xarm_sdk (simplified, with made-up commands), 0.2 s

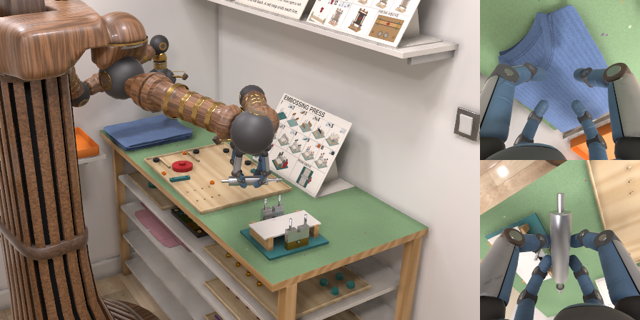R 466 -350 158, 0 1 -100, 98 20 0, 41, tips 0 -31 178, 31 2 178, 3 30 178, -29 -2 178. L 665 507 137, 0 0 -100, 0 -100 0, 70, tips 0 45 179, 45 0 179, 0 -45 179, -45 0 179. Base. Camera -706 -1750 1030, 58 71 -40, 78 -62 1
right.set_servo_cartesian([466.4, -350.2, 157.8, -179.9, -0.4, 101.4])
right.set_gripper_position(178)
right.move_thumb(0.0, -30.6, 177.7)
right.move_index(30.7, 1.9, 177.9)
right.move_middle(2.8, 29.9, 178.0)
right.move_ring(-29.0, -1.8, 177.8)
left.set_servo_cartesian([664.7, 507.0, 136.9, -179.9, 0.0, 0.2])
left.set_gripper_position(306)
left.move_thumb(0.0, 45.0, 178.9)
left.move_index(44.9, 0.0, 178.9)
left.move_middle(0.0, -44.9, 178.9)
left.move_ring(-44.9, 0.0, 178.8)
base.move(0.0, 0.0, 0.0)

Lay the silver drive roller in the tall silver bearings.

right.set_servo_cartesian([472.5, -395.4, 161.1, -179.9, -0.4, 81.9])
right.set_gripper_position(113)
right.move_thumb(0.0, -20.4, 172.7)
right.move_index(16.5, -8.8, 171.5)
right.move_middle(-6.2, 16.9, 171.9)
right.move_ring(-14.9, 5.9, 171.4)
left.set_servo_cartesian([665.0, 507.2, 136.7, -179.9, 0.0, 0.2])
left.set_gripper_position(305)
left.move_thumb(0.0, 44.9, 179.2)
left.move_index(44.6, 0.0, 179.3)
left.move_middle(0.0, -44.6, 179.3)
left.move_ring(-44.6, 0.0, 179.3)
base.move(-0.1, 0.0, 0.0)
